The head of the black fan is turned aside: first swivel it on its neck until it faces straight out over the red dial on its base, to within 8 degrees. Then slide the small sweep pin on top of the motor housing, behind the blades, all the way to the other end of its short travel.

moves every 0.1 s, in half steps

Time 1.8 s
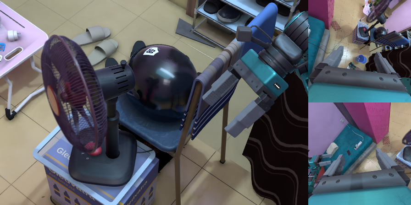C552 R539687388435562457470531590094e602710450 L541726302463566566560462571094e575744218

R500500500500500500484
R492512512501504498500
R478532529504510497469
R467552548506516496500
R458566560508520493462
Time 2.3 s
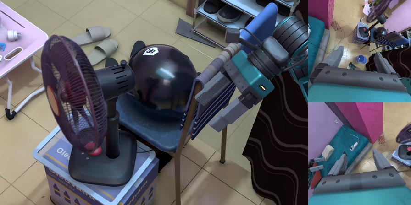C552 R534696396433565465479528594072e601716450 L541726302463566566560462571094e575744218

R455572567508522493500
R452572568508524493464
R454572569508524493500
R454574569509524491466
R453574570511524492500
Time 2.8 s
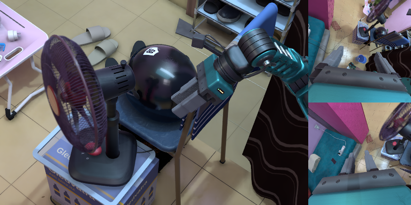C552 R521716414433572485502522598027e602727449 L541726302463566566560462571094e575744218

R453572570510526494469
R454572569510524494500
R454572569508524493500e506500501
R454572569508524493500e505492503
R456570569510524494500e501484503
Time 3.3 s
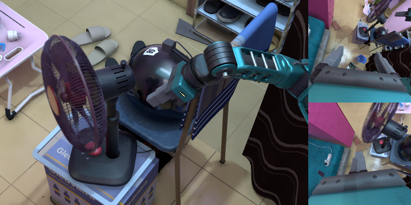C552 R508736433437577506525513596000e604730449 L541726302463566566560462571094e574744218

R456570569510524494500
R454570569510524494500
R455570567507524495500
R458568566507524495500
R461560559507520495500
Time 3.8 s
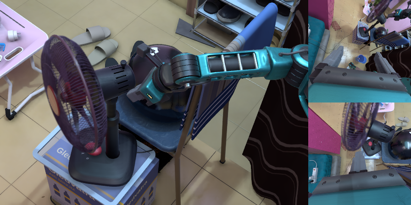C552 R496756452446580526546503589000e600718449 L541726302463566566560463571094e574744218

R467546546506516496500
R479526528504510500500
R491508509502504501500
R499500502
hold
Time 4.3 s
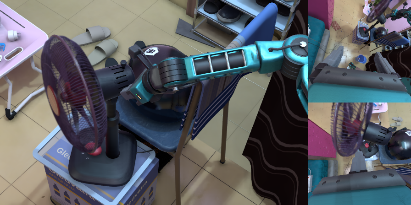C552 R493761457449580531551500586000e594708448 L541726302463566566560462571094e574744218

hold
R498500499
hold
Re495486497
R502502501
R510514498501490503500
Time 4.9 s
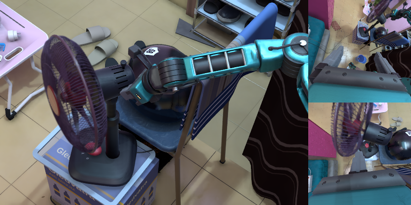C552 R493761457448580531551500586000e594706447 L541726302464566566560462571094e575744218

R519534494504478506500
R521542490504472511500e556636508
R517546488504468511500e550640494
R508552493504472509500e533594488
R494552499504478506500
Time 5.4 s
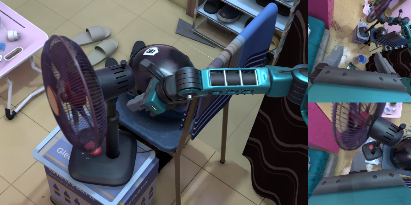C552 R497773455436575519529500596000e606735448 L541726302463566566560462571094e574744218

R475546505501486503500
R461538510499496502500
R461528511
R467520508
R470514501
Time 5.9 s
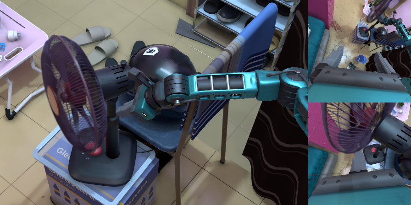C552 R489782457434574515523500597000e598736446 L541726302463566566560463571094e575744218

R471506494
R469500491502500501500
R463498493502498501500
R457500496501496503500
R453500501
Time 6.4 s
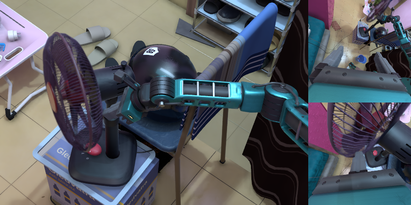C552 R479783455433573515521500598000e589744441 L541726302463566566560463571094e574744218

R453500505501498503500
R452498507501498503500
R453500512501498503500
R454500515500498504500
R460500518
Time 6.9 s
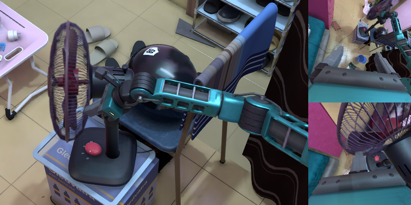C552 R466783458431571513519500598000e575747432 L541726302463566566560463571094e575744218

R466500519501500503500
R475500514
hold
hold
hold
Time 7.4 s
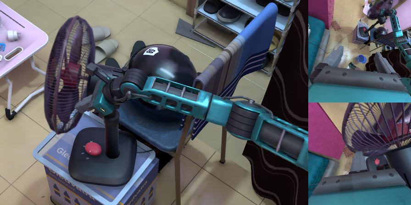C552 R460783460430570513519500598000e568745428 L541726302463566566560463571094e575744218

R519490503
R538480506500502500500
R550472521499510497500
R556472535497518496500
R562470550496524494500
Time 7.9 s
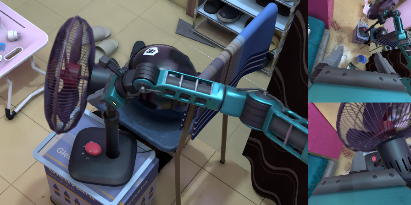C552 R471778465432571518526500596000e579744436 L541726302464566566560462571094e575744218

R568468560496526494500
R570466560496528494500
R570468560497528492500
R567470559497526492500e537464524
R560472553496524494500
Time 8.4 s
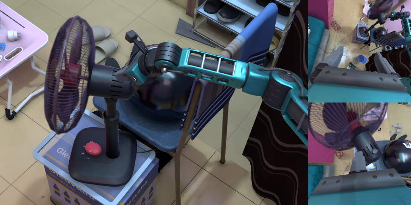C552 R490769481444576532550500586000e591734445 L541726302464566566560462571094e575744218

R549476541498520495500
R535482529497514496500
R519492516499506497500
hold
hold
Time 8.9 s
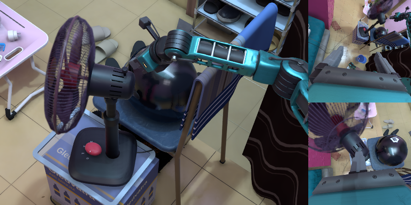C552 R498765488450578537559500581000e596728448 L541726302464566566560462571094e574744218

hold
R485508512
R470516523
R464522522
R468520519
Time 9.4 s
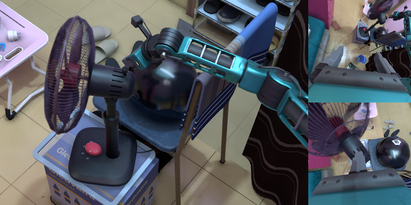C552 R492768492450578537559500581000e588734444 L541726302463566566560462571094e574744218

R478518511
R490520506
R498520504
R500520500
R500518500
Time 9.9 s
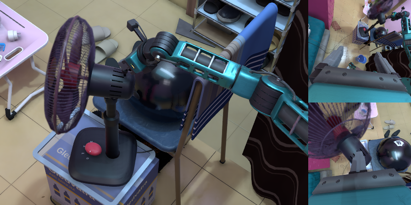C552 R490773493450578537559500581000e583737441 L542726301463566566560462571094e574744218

R500518500
R500514500
hold
hold
R504488497498500499533
R510468494498500499540
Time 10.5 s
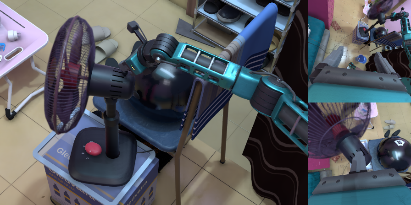C552 R490774493450578537559500581000e584737441 L541726302464566566560462571094e575744218

R528448485500502500540
R543446473500502500540
R542456470500500500540
R532468472500498500540
R529474470500498500540
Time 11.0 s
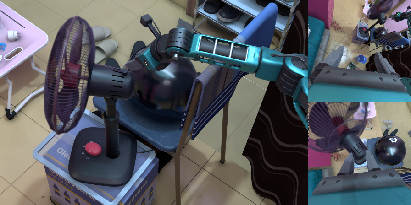C552 R499762487450578538560499580041e598721449 L541726302464566566560462571094e574744218

R532474467498498499540
R549468471498500499537
R550468467498500499535
R543472473
R530480481
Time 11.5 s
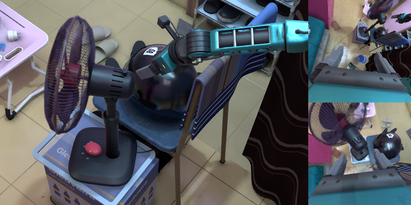C552 R510754478450578537559500581086e607690446 L542726302464566566560462571094e574744218

R513492491
hold
R500500500
hold
hold
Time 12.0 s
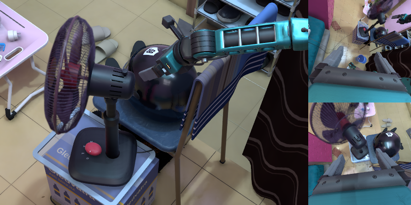C552 R512753477450578537559500581094e609688445 L541726302464566566560462571094e574744218

hold
hold
hold
hold
hold
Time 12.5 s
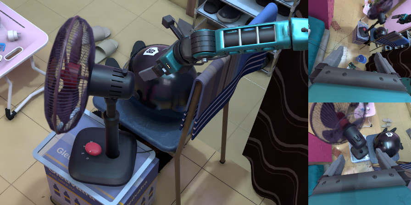C552 R512753477450578537559500581094e609688445 L541726302463566566560462571094e574744218

done
